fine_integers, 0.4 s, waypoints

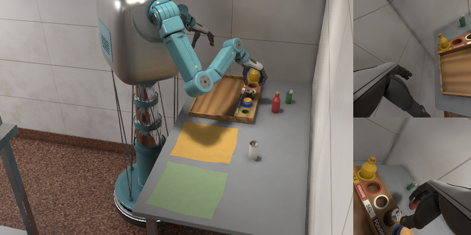R 429 -303 127, 0 0 -100, 93 -37 0, 48, tips 15 16 125, 21 79 126, 3 78 126. L 360 81 167, 1 0 -100, -100 0 -1, 96, tips 15 12 123, 21 -106 124, 4 -106 125. Base. Camera -594 -1765 1147, 33 76 -57, 91 -42 -3
42850,-30308,12702,26007,17617,45,4751,1508,1584,12483,2147,7869,12564,343,7801,12579,35981,8066,16712,-22147,22146,-118,9600,1518,1198,12310,2120,-10567,12423,406,-10621,12529,0,0,0

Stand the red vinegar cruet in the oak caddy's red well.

47608,-36866,14882,25325,18587,28,6159,1513,928,12472,2144,8519,12552,346,8468,12566,35993,8045,16695,-22219,22204,9,9600,1518,1198,12310,2120,-10567,12423,406,-10621,12529,-8,-4,1
